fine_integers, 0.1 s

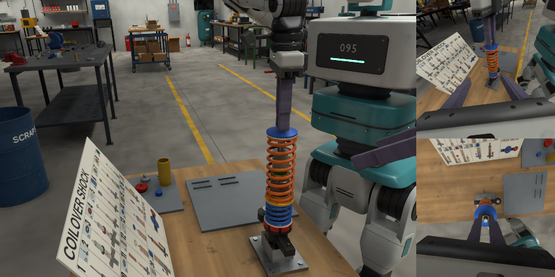R 428 28 1102, 0 0 -100, -60 -80 0, 19. L 450 256 1110, 8 -82 -57, -99 -10 0, 88. Base. Camera 984 512 1357, -54 -76 -37, -81 59 -4
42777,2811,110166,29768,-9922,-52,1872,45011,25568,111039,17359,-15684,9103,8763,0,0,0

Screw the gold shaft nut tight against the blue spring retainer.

42852,2852,110168,29587,-10451,-61,11,45020,25608,111008,17361,-15681,9100,8763,-26,-7,2
